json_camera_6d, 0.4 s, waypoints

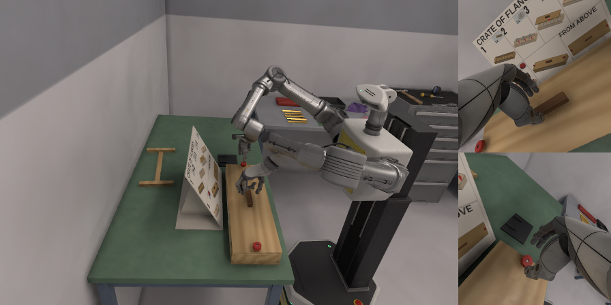R 68 17 1436, -7 86 51, -10 -51 85, 50, tips 13 18 134, 26 83 135, 7 84 135, -11 44 71. L 87 160 1201, -7 86 51, 100 3 9, 46, tips 14 -20 134, 26 -82 135, 7 -82 135, -11 -44 71. Base. Camera 866, 7 -86 -51
{"right": {"position": [0.068, 0.017, 1.436], "rotation": [-0.993, -0.014, -0.120, -0.096, -0.513, 0.853], "gripper": 0.050, "thumb": [0.013, 0.018, 0.134], "index": [0.026, 0.083, 0.135], "middle": [0.007, 0.084, 0.135], "ring": [-0.011, 0.044, 0.071]}, "left": {"position": [0.087, 0.160, 1.201], "rotation": [-0.060, -0.509, 0.859, 0.996, 0.032, 0.089], "gripper": 0.046, "thumb": [0.014, -0.020, 0.134], "index": [0.026, -0.082, 0.135], "middle": [0.007, -0.082, 0.135], "ring": [-0.011, -0.044, 0.071]}, "base": [0.000, 0.000, 0.000]}

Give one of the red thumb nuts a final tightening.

{"right": {"position": [0.071, 0.012, 1.440], "rotation": [-0.986, 0.014, -0.164, -0.148, -0.513, 0.846], "gripper": 0.058, "thumb": [0.012, 0.013, 0.134], "index": [0.026, 0.089, 0.135], "middle": [0.007, 0.089, 0.135], "ring": [-0.011, 0.044, 0.070]}, "left": {"position": [0.092, 0.162, 1.192], "rotation": [-0.078, -0.510, 0.857, 0.994, 0.021, 0.103], "gripper": 0.052, "thumb": [0.013, -0.015, 0.134], "index": [0.026, -0.087, 0.135], "middle": [0.007, -0.086, 0.135], "ring": [-0.011, -0.043, 0.071]}, "base": [0.000, 0.000, 0.000]}
